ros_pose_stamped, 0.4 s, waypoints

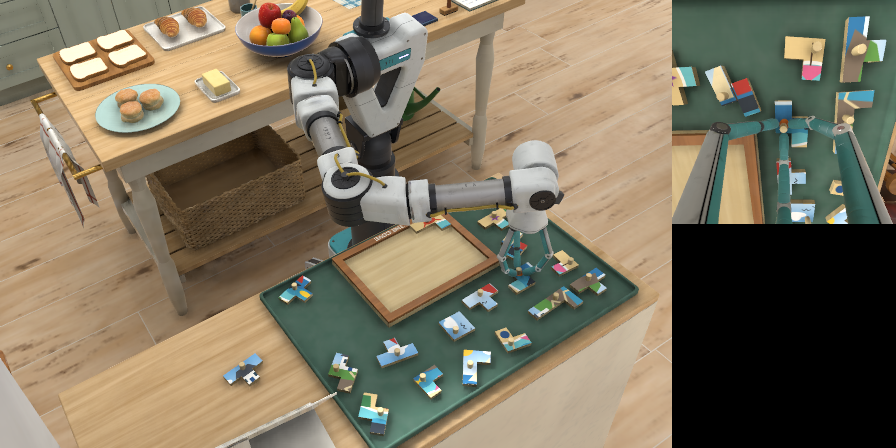R 606 -29 29, 0 0 -100, 85 -52 0, 16, tips 0 -16 199, 12 7 198, -12 7 198. Base. Camera 1322 -860 1193, -64 35 -69, 53 84 -7
pose: {position: {x: 0.6060, y: -0.0287, z: 0.0290}, orientation: {x: 0.871, y: 0.491, z: 0.002, w: 0.001}}
gripper: {position: 0.0163}
thumb: {thumb_x: 0.0000, thumb_y: -0.0158, thumb_z: 0.1987}
index: {index_x: 0.0122, index_y: 0.0069, index_z: 0.1984}
middle: {middle_x: -0.0120, middle_y: 0.0069, middle_z: 0.1985}
base: {forward: 0.0000, left: 0.0000, turn_left: 0.000}

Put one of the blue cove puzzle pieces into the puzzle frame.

pose: {position: {x: 0.6059, y: -0.0291, z: 0.0262}, orientation: {x: 0.871, y: 0.491, z: 0.002, w: 0.001}}
gripper: {position: 0.0000}
thumb: {thumb_x: 0.0000, thumb_y: -0.0093, thumb_z: 0.1991}
index: {index_x: 0.0057, index_y: 0.0035, index_z: 0.1990}
middle: {middle_x: -0.0055, middle_y: 0.0036, middle_z: 0.1989}
base: {forward: 0.0000, left: 0.0004, turn_left: 0.000}
